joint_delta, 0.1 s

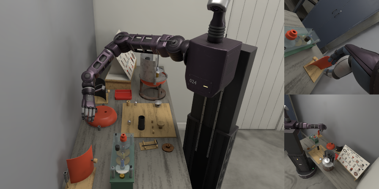R joints 49 84 -81 85 153 -39 -107, 424 -391 248, 26 8 -96, 50 84 21, 22, tips 13 22 105, 18 57 105, 4 57 105, -10 57 102, -23 58 92. Torso joints 847. Base. Camera 977 425 983, -64 -56 -52, -67 74 3

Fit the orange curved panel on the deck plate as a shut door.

R498504509505492497510500t500500500i500499500m499500500r500500500l500499500 T475 B500500500
